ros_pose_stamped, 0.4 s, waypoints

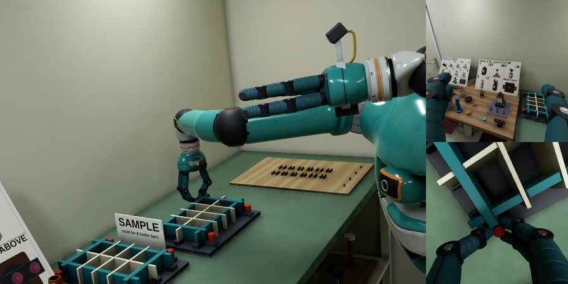R 443 -570 847, 1 2 -100, 97 23 1, 5, tips 0 -12 144, 12 10 146, -12 11 146. L 512 170 1260, 86 -50 -7, -51 -86 -8, 126, tips 0 75 145, 12 -74 147, -12 -74 147. Base. Camera 789 851 1394, -27 -93 -25, -94 31 -11
right_pose: {position: {x: 0.4427, y: -0.5695, z: 0.8467}, orientation: {x: -0.619, y: -0.785, z: -0.010, w: 0.001}}
right_gripper: {position: 0.0052}
right_thumb: {thumb_x: 0.0000, thumb_y: -0.0118, thumb_z: 0.1444}
right_index: {index_x: 0.0115, index_y: 0.0097, index_z: 0.1459}
right_middle: {middle_x: -0.0115, middle_y: 0.0112, middle_z: 0.1461}
left_pose: {position: {x: 0.5118, y: 0.1695, z: 1.2602}, orientation: {x: 0.697, y: -0.220, z: 0.666, w: 0.150}}
left_gripper: {position: 0.1261}
left_thumb: {thumb_x: 0.0000, thumb_y: 0.0751, thumb_z: 0.1454}
left_index: {index_x: 0.0115, index_y: -0.0741, index_z: 0.1465}
left_middle: {middle_x: -0.0115, middle_y: -0.0741, middle_z: 0.1465}
base: {forward: 0.0000, left: 0.0000, turn_left: 0.000}

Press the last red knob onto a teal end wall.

right_pose: {position: {x: 0.4434, y: -0.5690, z: 0.8359}, orientation: {x: -0.619, y: -0.785, z: -0.010, w: 0.002}}
right_gripper: {position: 0.0000}
right_thumb: {thumb_x: 0.0000, thumb_y: 0.0110, thumb_z: 0.1325}
right_index: {index_x: 0.0115, index_y: -0.0068, index_z: 0.1373}
right_middle: {middle_x: -0.0115, middle_y: -0.0077, middle_z: 0.1371}
left_pose: {position: {x: 0.5119, y: 0.1694, z: 1.2603}, orientation: {x: 0.697, y: -0.220, z: 0.666, w: 0.150}}
